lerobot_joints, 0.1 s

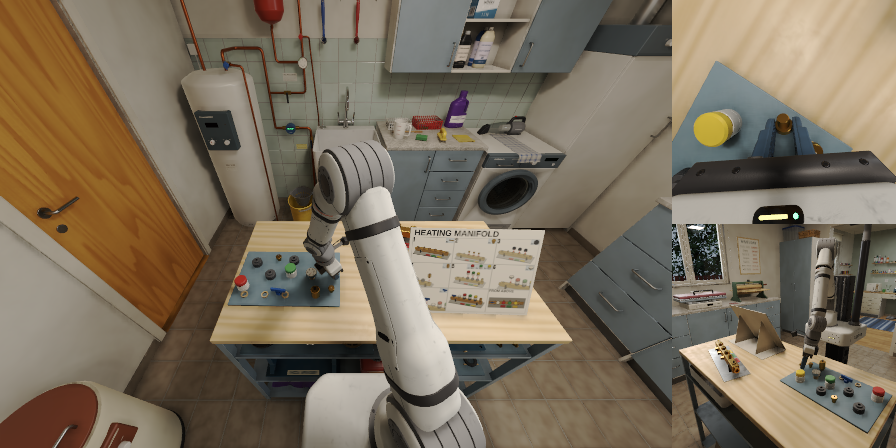R joints -26 38 117 -36 26 112, 513 159 41, 16 -21 -96, -80 -60 0, 22. Torso joints 575. Base. Head 0 42. Camera 6 151 753, 74 0 -67, 0 -100 0
{"j1.pos": -26.3, "j2.pos": 38.1, "j3.pos": 117.2, "j4.pos": -35.9, "j5.pos": 26.3, "j6.pos": 112.0, "grip.pos": 20, "t1.pos": 574.9, "forward.pos": 0.0, "left.pos": 0.0, "turn_left.pos": 0.0, "pan.pos": 0.0, "tilt.pos": 42.1}

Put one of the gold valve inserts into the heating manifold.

{"j1.pos": -19.5, "j2.pos": 37.9, "j3.pos": 114.5, "j4.pos": -9.7, "j5.pos": 26.6, "j6.pos": 79.1, "grip.pos": 0, "t1.pos": 574.8, "forward.pos": 0.1, "left.pos": 0.0, "turn_left.pos": 0.0, "pan.pos": 0.0, "tilt.pos": 42.1}
